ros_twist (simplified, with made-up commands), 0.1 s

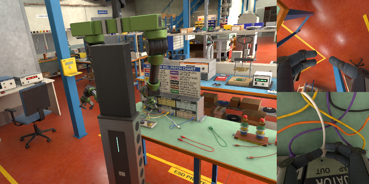R 533 -18 33, 24 6 -97, 16 98 10, 4, tips 0 -9 126, 12 12 130, -12 12 131. L 303 561 112, 25 11 -96, -42 91 0, 27, tips 0 22 130, 12 -22 131, -12 -21 131. Base. Camera -1106 -549 838, 88 35 -33, 34 -94 -9

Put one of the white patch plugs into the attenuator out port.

right_twist: {linear: {x: 0.000, y: 0.000, z: 0.000}, angular: {x: 0.00, y: 0.00, z: 0.00}}
right_gripper: {position: 0.000}
right_thumb: {thumb_x: 0.000, thumb_y: -0.019, thumb_z: 0.029}
right_index: {index_x: 0.000, index_y: 0.019, index_z: 0.015}
right_middle: {middle_x: 0.000, middle_y: 0.020, middle_z: 0.015}
left_twist: {linear: {x: 0.000, y: 0.000, z: 0.000}, angular: {x: 0.00, y: 0.00, z: 0.00}}
left_gripper: {position: 0.027}
left_thumb: {thumb_x: 0.000, thumb_y: 0.000, thumb_z: 0.000}
left_index: {index_x: 0.000, index_y: 0.000, index_z: 0.000}
left_middle: {middle_x: 0.000, middle_y: 0.000, middle_z: 0.000}
cmd_vel: {linear: {x: 0.000, y: 0.000}, angular: {z: 0.00}}
